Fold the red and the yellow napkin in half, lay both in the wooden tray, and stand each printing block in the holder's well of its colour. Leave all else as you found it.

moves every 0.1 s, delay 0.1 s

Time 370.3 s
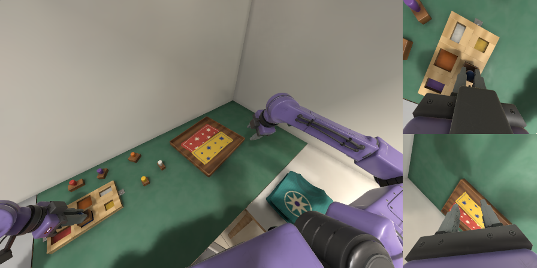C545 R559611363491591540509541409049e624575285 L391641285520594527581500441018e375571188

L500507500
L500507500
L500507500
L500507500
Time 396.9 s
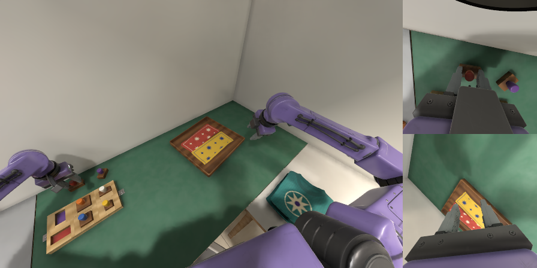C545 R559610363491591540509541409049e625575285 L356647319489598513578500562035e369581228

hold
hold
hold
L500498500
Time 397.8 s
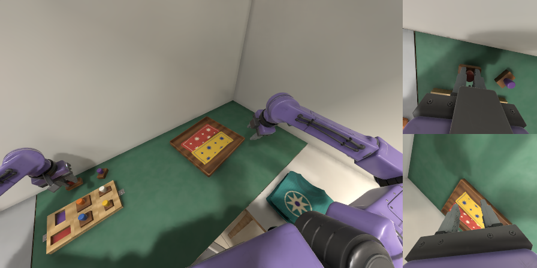C545 R559610363491591540509541409049e625575285 L357638317489598515579500562018e369579225

L520471447499501500500
L525486434499501500500
L527495427
L529499425
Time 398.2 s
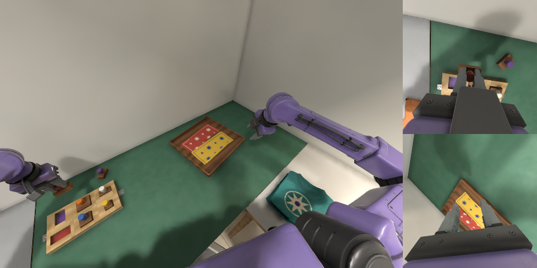C545 R559610363491591540509541409049e624575285 L362631303488598515579500561018e369576208

L529502425499501499500
L527508431e524489434
L524517440
L518526457
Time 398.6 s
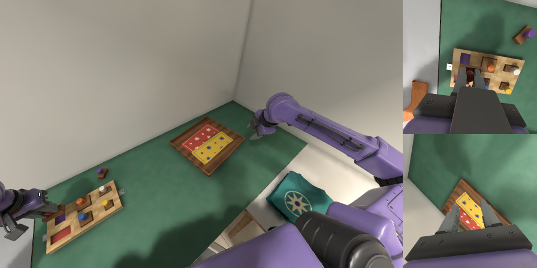C545 R559610363491591540509541409049e624575285 L371632281489598515580500560018e375573187

L511529473
L505523487
L502514494
L501506498
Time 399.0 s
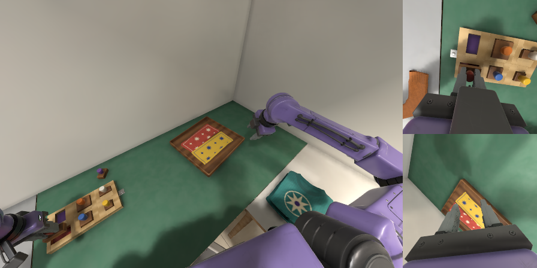C545 R559610363491591540509541409049e624575285 L374639272489598514580500560018e378572182

hold
hold
hold
hold
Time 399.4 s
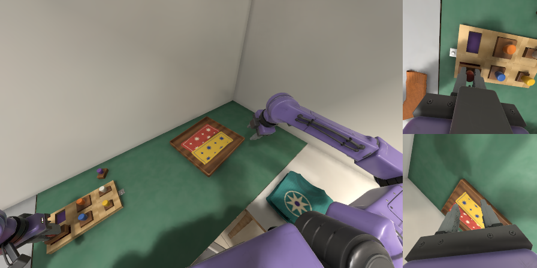C545 R559610363491591540509541409049e625575285 L374640272489598514580500560018e378572182

L499502500
L499504500
L499506500
L499507501
L500507501
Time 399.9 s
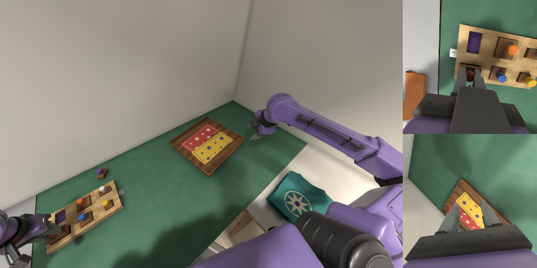C545 R559610363491591540509541409049e624575285 L374642272489598514580500560018e377572182

L500508500
L500508500
L500508500
L500506500
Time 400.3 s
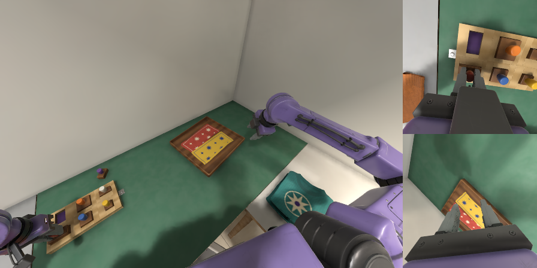C545 R559610363491591540509541409049e624575285 L374644272489598514580500560018e377572183

L500505500
hold
L500502499
hold
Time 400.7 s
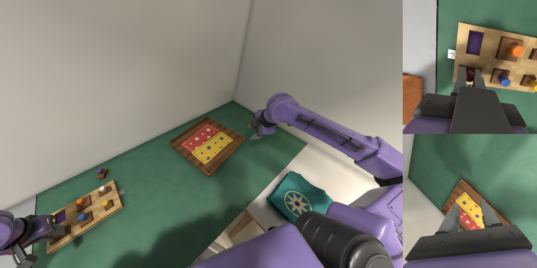C545 R559610363491591540509541409049e624575285 L374645272489598514580500560018e377573183

hold
L500501500500500500519
hold
hold
hold
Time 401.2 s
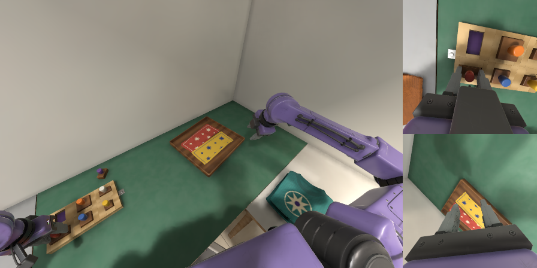C545 R559610363491591540509541409049e624575285 L374646272489598514580500560037e377573183

L500498500500500500505
L500488500
L500476503500500500505
L502467517
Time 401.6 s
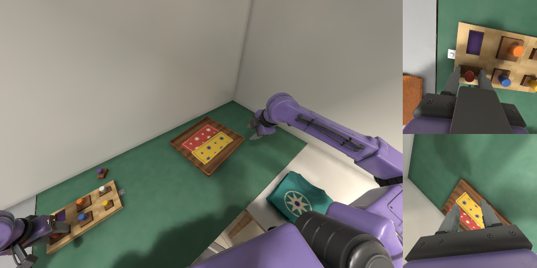C545 R559610363491591540509541409049e625575285 L374643272489598514580500560047e377572182

L504464534
L506473553
L507485567500499500500
L508495575
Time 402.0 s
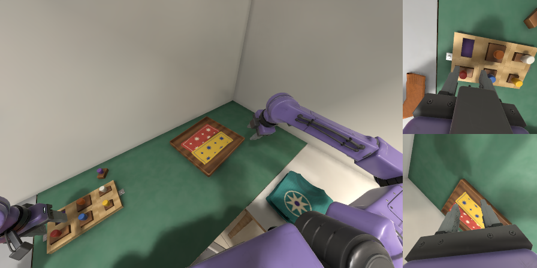C545 R559610363491591540509541409049e624575285 L375634285490598514580500560047e372574194

L509499579
L510501580
L510502580e499510581
L510506579e506510581
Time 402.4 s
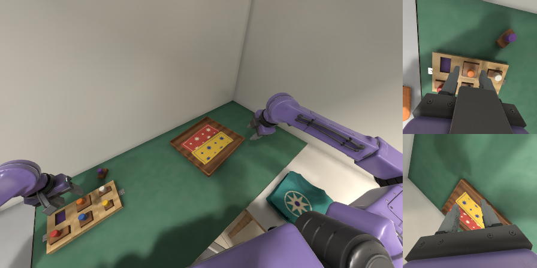C545 R559610363492591540509541409049e624575285 L378634308490599514579500561047e368577219

L509510576500499500500e512513576
L508512565
L506512550
L504509531
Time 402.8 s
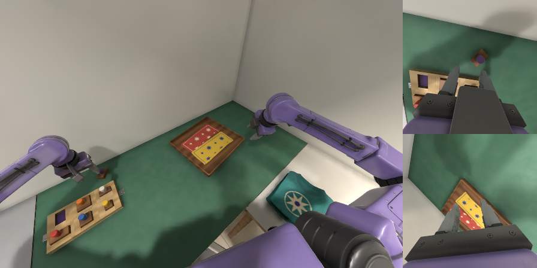C545 R559611363492591540509541409049e624575285 L380637327490599513579500562047e372581239

L502505516501500501500
hold
L499501502
hold
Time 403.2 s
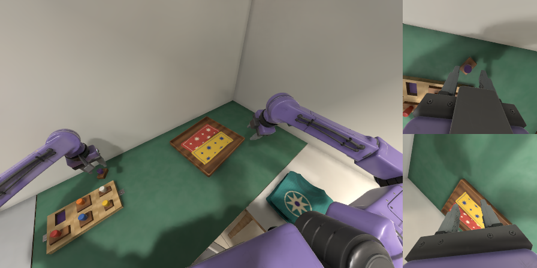C545 R559610363491591540509541409049e624575285 L381638333489599513579500562047e373581243

hold
L497509499501500500494
L496518499501500500488
L495526498
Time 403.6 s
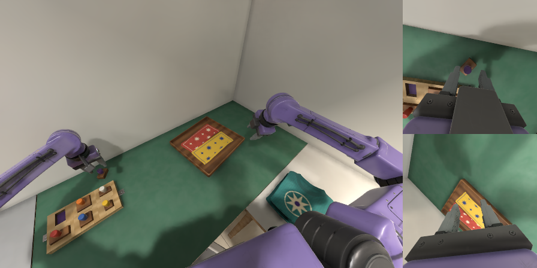C545 R559611363491591540509541409049e624575285 L380641333489598514579500562035e373582243

L496527499
L498520499
hold
hold
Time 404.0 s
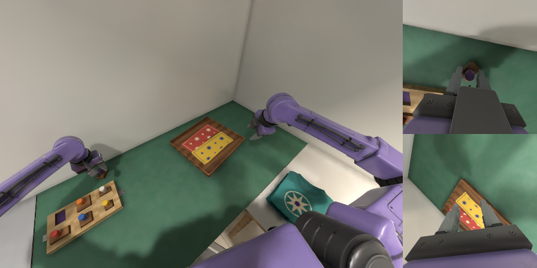C545 R559611363491591540509541409049e625575285 L379647333489598514579500562035e373584243

L500501500500500500464
hold
hold
hold
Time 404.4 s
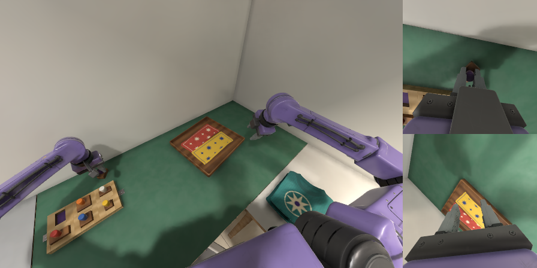C545 R559611363491591540509541409049e624575285 L379647333489598514579500562018e373584243

L500499500
L500489499500498500500
L499477498500496500500e498493496
L496460491500491500500e496489492
L493450481500486500500
L487456463500482500500
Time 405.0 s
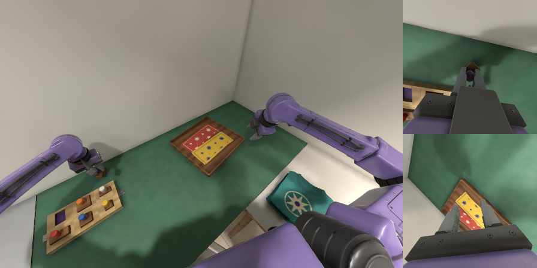C545 R559611363491591540509541409049e624575285 L378638331488598514574500567018e372581241

L482471446500481500500
L477486433499481500500
L475495426499481499500
L475499424499481499500
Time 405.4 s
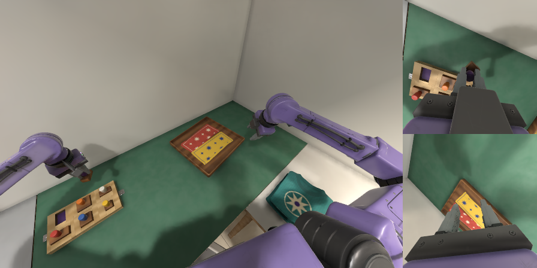C545 R559611363491591540509541409049e625575285 L372631314485598511560500580018e368577225

L475501424499481499500
L478509430499481500500
L480517439499481500500
L486526456499484500500
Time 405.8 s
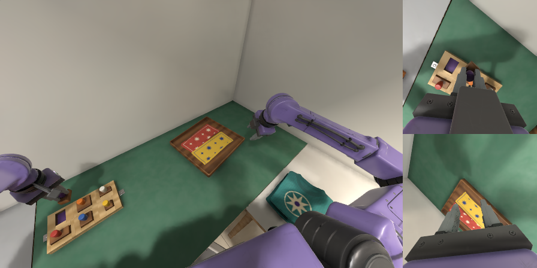C545 R559611363491591540509541409049e624575285 L366632295484598509545499589018e369576205

L491529472499487500500
L496523486
hold
L499506498500498500500
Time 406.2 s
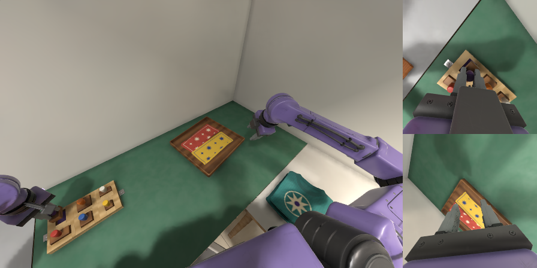C545 R559611363491591540509541409049e625575285 L363640286483598506533500594018e370576200

hold
hold
hold
hold
L501502500
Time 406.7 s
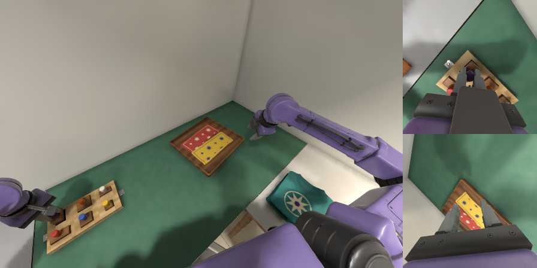C545 R559611363491591540509541409049e625575285 L363641286483598505532500595018e370576199

L501504500500501500500
L501506500
L501507500
L500507500
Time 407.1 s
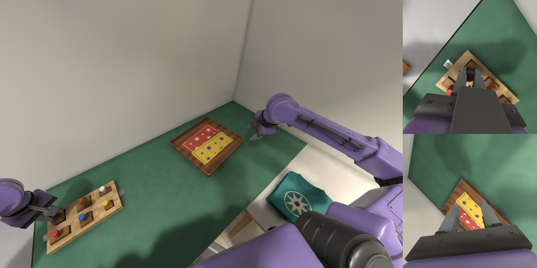C545 R559611363491591540509541409049e625575285 L363642286483598506533500595018e370576200

L500507500
L500507500
L500507500
L500507500
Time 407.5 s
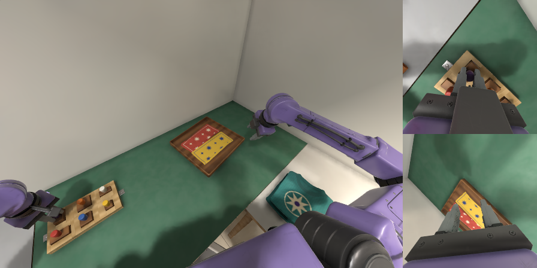C545 R559611363491591540509541409049e625575285 L363644286483598506533500595018e370576200

L500506500
hold
hold
hold
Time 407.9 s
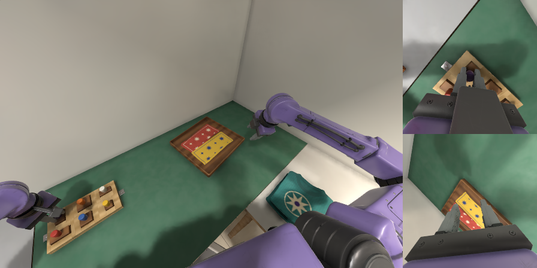C545 R559611363491591540509541409049e624575285 L363646286483598506533500595018e370576200

L500501499500500500519
hold
hold
L500500500
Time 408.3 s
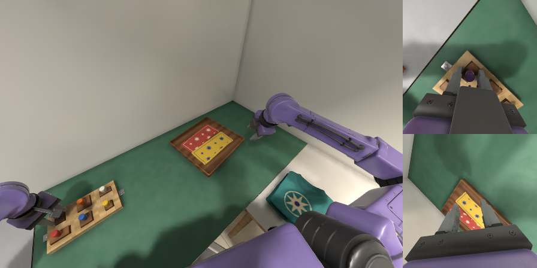C545 R559611363491591540509541409049e625575285 L363646286483598506533500595037e370576200

L500498500500500500505
L500488500
L500476498500500500511
L498460490
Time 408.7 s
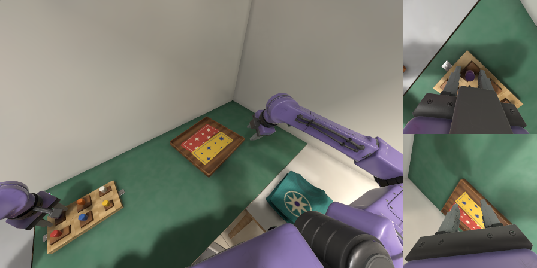C545 R559611363491591540509541409049e625575285 L363642285483598506533500595053e370576199

L495449479500500500511
L492446463
Re500501500 L489449450500500500510e520493451
L488453442
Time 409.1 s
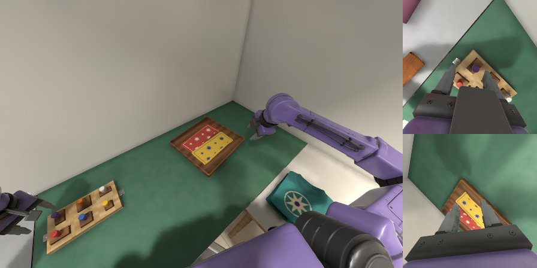C545 R559611363491591540509541409049e624575285 L361628277483598506533499595074e373575190

L487457440499500500505
L489464448
L491472458
L494482473
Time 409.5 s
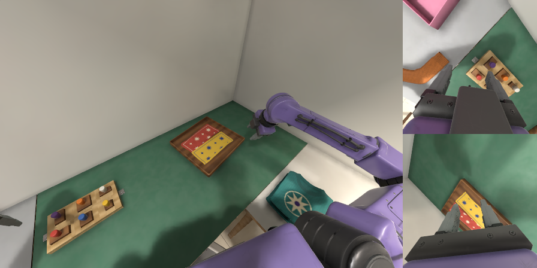C545 R559610363491591540509541409049e624575285 L358616261483598506533500595079e381573176

hold
hold
hold
hold
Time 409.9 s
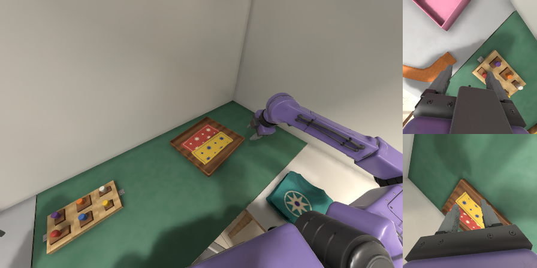C545 R559611363491591540509541409049e625575285 L357614257483598506533500595079e383573173

hold
hold
hold
hold
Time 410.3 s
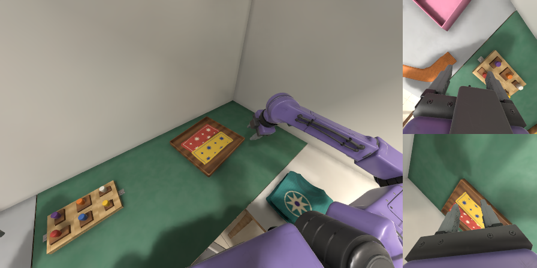C545 R559611363491591540509541409049e624575285 L357614257483598506533500595079e383573173

hold
hold
hold
hold
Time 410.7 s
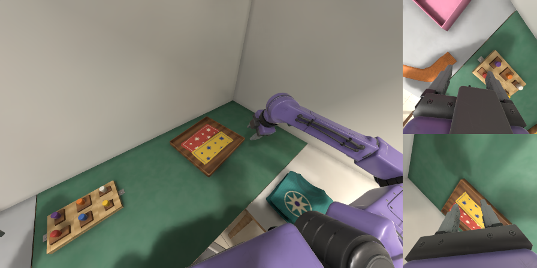C545 R559611363491591540509541409049e624575285 L357614257483598506533500595079e383573173

done
